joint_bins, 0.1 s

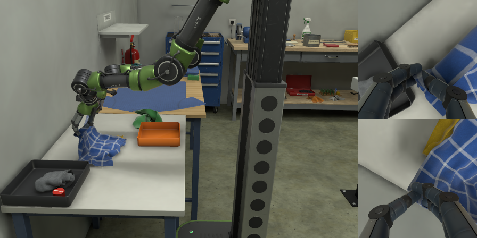R joints -17 11 74 -53 -59 -85, 632 -145 145, 37 -1 -93, -57 79 -23, 0, tips 0 -3 144, 12 -1 146, -12 6 148. L joints -12 21 63 28 -83 49, 635 63 137, 44 0 -90, -62 -73 -30, 0, tips 0 6 145, 12 -1 146, -12 -7 147. Torso joints 824. Base. Camera 221 1305 686, 0 -93 -37, -100 -1 1

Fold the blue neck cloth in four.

127 126 128 129 127 128 0 128 128 128 128 128 128 128 128 128 128 127 127 129 127 129 0 128 128 128 128 128 128 128 128 128 128 128 128 128
